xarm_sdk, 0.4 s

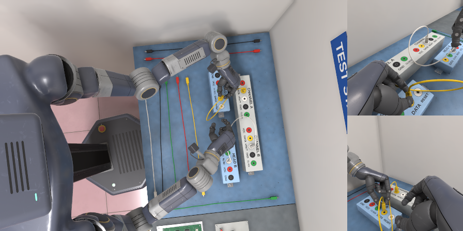R 533 14 978, 11 67 -74, 95 15 28, 11, tips 16 28 125, 16 66 126, 7 43 74, -10 40 66, -21 39 60. L 593 127 899, -34 -46 -82, -80 60 -1, 0, tips 14 -36 124, 16 -58 125, 7 -45 63, -10 -43 56, -22 -42 51. Base. Camera 349 -27 2012, 2 11 -99, 97 -23 0
right.set_servo_cartesian([533.3, 13.7, 978.5, 159.1, -38.0, 112.5])
right.set_gripper_position(102)
right.move_thumb(15.5, 28.1, 124.7)
right.move_index(15.6, 66.2, 125.9)
right.move_middle(6.7, 42.9, 73.8)
right.move_ring(-9.6, 39.8, 65.9)
right.move_little(-21.1, 38.9, 59.6)
left.set_servo_cartesian([593.3, 126.8, 899.0, -179.2, -35.0, -127.3])
left.set_gripper_position(0)
left.move_thumb(14.5, -36.5, 124.2)
left.move_index(15.8, -58.0, 125.2)
left.move_middle(6.6, -45.0, 62.8)
left.move_ring(-10.4, -42.7, 55.9)
left.move_little(-21.9, -41.7, 50.5)
base.move(0.0, 0.0, 0.0)

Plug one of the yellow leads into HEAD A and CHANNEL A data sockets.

right.set_servo_cartesian([533.2, 13.6, 978.7, 159.1, -38.0, 112.5])
right.set_gripper_position(103)
right.move_thumb(15.5, 28.2, 124.7)
right.move_index(15.7, 66.2, 125.5)
right.move_middle(6.6, 42.9, 73.7)
right.move_ring(-9.6, 39.9, 65.9)
right.move_little(-20.9, 38.8, 59.6)
left.set_servo_cartesian([591.1, 125.0, 887.5, -179.2, -35.1, -127.4])
left.set_gripper_position(5)
left.move_thumb(16.3, -51.6, 118.7)
left.move_index(18.3, -43.7, 120.5)
left.move_middle(6.6, -45.0, 62.7)
left.move_ring(-10.7, -43.0, 55.8)
left.move_little(-21.1, -40.9, 51.1)
base.move(0.1, -0.1, 0.0)
